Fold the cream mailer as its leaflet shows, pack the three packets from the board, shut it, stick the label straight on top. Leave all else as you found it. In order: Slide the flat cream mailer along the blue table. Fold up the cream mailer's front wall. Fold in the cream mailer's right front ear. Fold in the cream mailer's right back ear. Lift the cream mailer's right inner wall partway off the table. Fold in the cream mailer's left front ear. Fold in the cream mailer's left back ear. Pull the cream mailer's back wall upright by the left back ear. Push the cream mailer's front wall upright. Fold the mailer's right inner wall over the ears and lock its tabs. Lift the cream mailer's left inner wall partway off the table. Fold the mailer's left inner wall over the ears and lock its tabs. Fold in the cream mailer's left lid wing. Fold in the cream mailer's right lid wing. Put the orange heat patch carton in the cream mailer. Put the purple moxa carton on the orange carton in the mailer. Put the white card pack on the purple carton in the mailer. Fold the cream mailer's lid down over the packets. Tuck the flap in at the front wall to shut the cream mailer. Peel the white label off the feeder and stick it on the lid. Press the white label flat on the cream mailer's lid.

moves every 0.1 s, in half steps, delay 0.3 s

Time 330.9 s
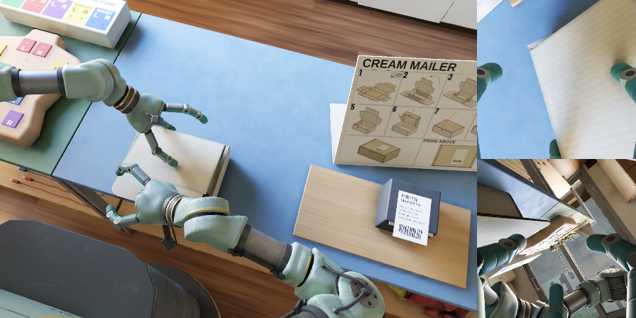C566 R440690313423550540441421485073t500455647i539522646m462522647e545669253 L464705354565574484477499403127t500572647i562464647m438464647e360644344

R493564498521490473500 L499498498502500499500
R494558502522486470500t500498500 Lt500499501
R489552499522482468500t500495500 Lt500499501m500501500
R482546495521480466500t500493501e476520516 L498498499
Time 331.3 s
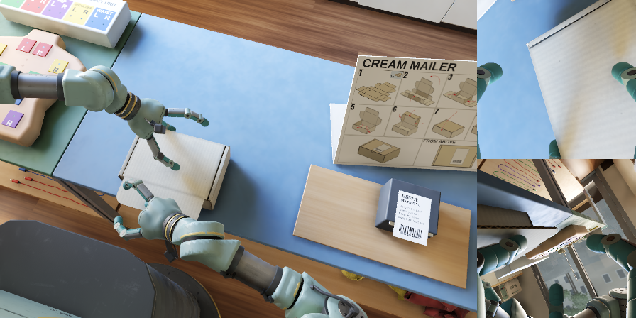C566 R440703310429553546434427481072t500457647i539522646m462522647e541677246 L465706354565576489478505402128t500573646i562464647m438463647e360643344

R476542489521478466500t500492501e472522519
R471542486519476467500t500491502e469522522
R471546486514474471500t500490502 Lm500499500
R472546492511474474500t500489502
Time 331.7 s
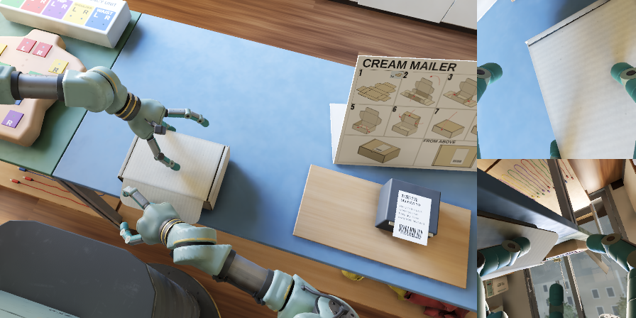C566 R439711310434558547425442467070t500460645i539522646m462522647e538680246 L465706353565576490478505403128t500572647i562464647m437464647e360643344

R484534501507480481500 L499496502494500500500
R493516512t500491501 L498492507485500498500
R503494524 L496488507477500494500m500502500
R507478529 L496486507473500494500
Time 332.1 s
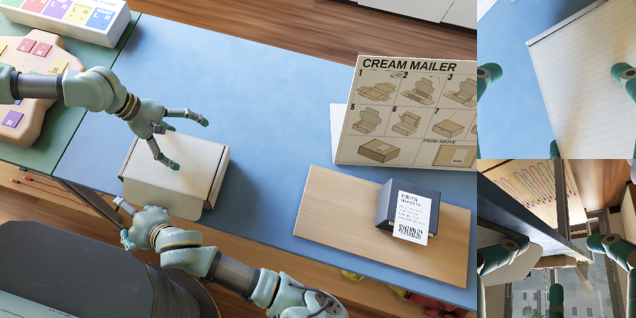C566 R435717308438565545422459453072t500457646i539522646m462522647e534683250 L465706353565576490478505403128t500572647i562464647m437464647e360643344

R509468535t500496500 L496484507470500492500m501505501
R509460537t500497500 L498486507469498493500m502507502
R512456538 L499486509467496493500m503508502
R512454538t500498500 L499486511466494492500m504509502
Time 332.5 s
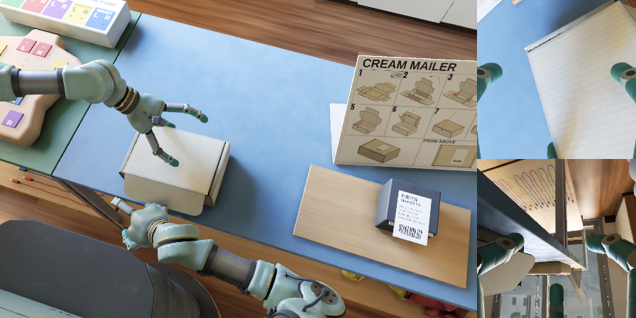C566 R434720310439567543423463449075t500452647i539522646m462522647e533682253 L464704355566573483478497402130t500572647i562464647m436459645e360644344

R510456534 L499488509470492492500m504510502
R507464523500500500500t500499499 L498490507475494495500m504511502
R498468494497500503500t500499499 Lm503511502
R489466464492500507500t500500499 L498496499491498499500m503510502
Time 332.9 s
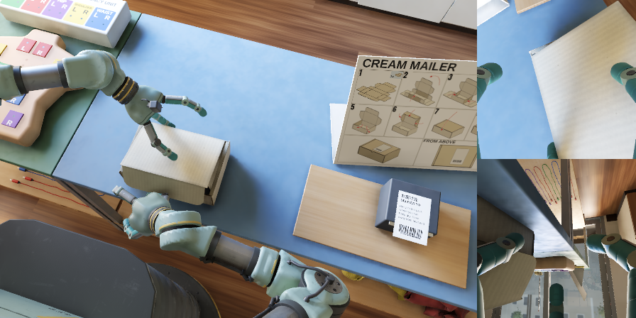C566 R436714315439567543423463449075t500452647i539522646m462522647e534678259 L464703357569567472478482404130t500572647i562464647m436459646e362648343

R483450445485500513500 L499496496m503509502
R483434443480504517500 Lm503507501
R490414459475508520500t500500501
R496400480473514521500 Lm502504500
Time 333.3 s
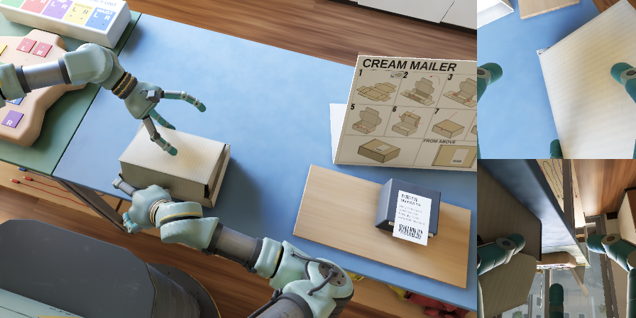C566 R436709315438567541423460450074t500454646i539522646m462522647e536675261 L464702359571562467480473406127t500572647i562464647m438466647e363650342

R509396508473520521500 Lm502502500
R517404528474522518500 Lm501501500
R517432528481518512500 Lm500499500
Rt500500501
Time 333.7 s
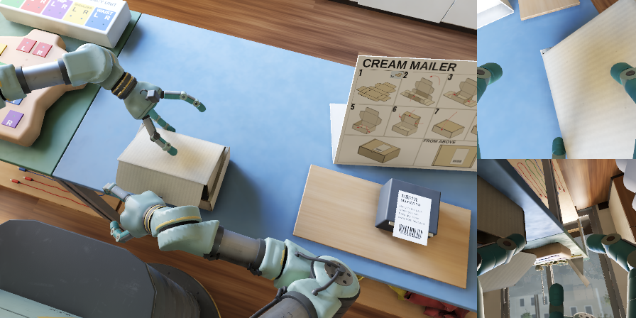C566 R434698309434565537425448458074t500454647i539522646m462522647e538672263 L464702358571562467480473406125t500572647i562464647m439469647e363650342

Rt500498500 Lt500502499m499496499
R504492507t500497500 Lt500503499m498496499
Rt500496500 Lt500504499
R504496505504500499500t500495500 Lt500505499m499498500
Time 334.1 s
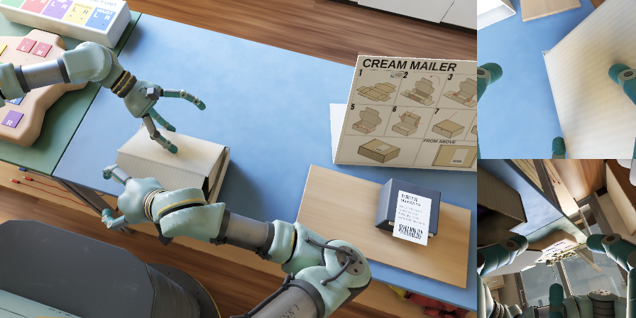C566 R436686312432564535427438473072t500458647i539522646m462522647e540664268 L464700359572561467481472406123t500569647i562464647m440468647e363649342

Rt500494500
Rt500493500 Lt500506499
R506496506502502499500
R517492522498510501500t500493500 L499506490502500501500t500507499
R529488535495518504500t500493500 L500506485
R531504539494518502500t500492500 Lt500508499
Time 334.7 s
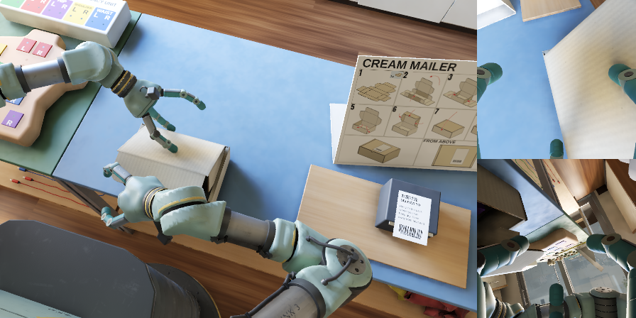C566 R436686312432564536427437473071t500458646i539522646m462522647e540664268 L464700359572561467481471406126t500569647i562464647m438464647e363649342

R526522536 Lt500511498
R521534533t500490501 Lt500515497
R519532534t500489501 Lt500517496
R519528534 Lt500518496
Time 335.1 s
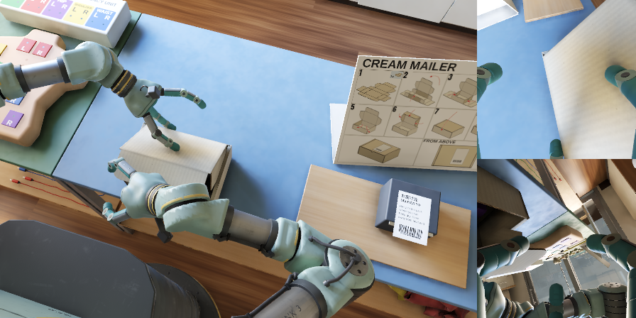C566 R438685315433564537427434481071t500458646i539522646m462522647e541663267 L465700359573561468483470406123t500565648i562464647m438463647e363649343

R517520535t500492500 L495516483507506502500t500519495
R517516535 L493516483509506503500t500518495
R515512535t500496500 L491514484511506503500t500516496
R514512533t500499499 L492514486513506502500t500511497
